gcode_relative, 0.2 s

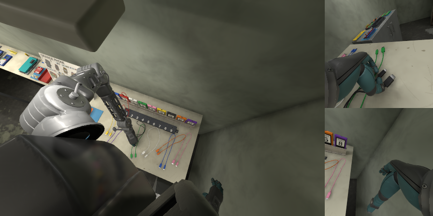R 251 -266 257, -1 0 -100, 100 0 -1, 96, tips 15 -12 123, 21 106 124, 4 106 125, -13 107 122. L 26 219 3, -8 3 -100, 15 99 1, 8, tips 18 -31 106, 18 -63 107, 7 -44 73, -10 -40 65. Base. Camera 191 42 967, 19 25 -95, 80 -59 0

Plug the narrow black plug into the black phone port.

T2 G91 G1 X-1.8 Y0.0 Z-6.3 A0.0 B0.0 C0.0 S6.2
T2 M100 (thumb) 0.1 -2.3 -0.3
T2 M100 (index) 0.3 3.2 -0.5
T2 M100 (middle) -0.4 -0.1 -0.8
T2 M100 (ring) 0.4 -0.4 -1.3
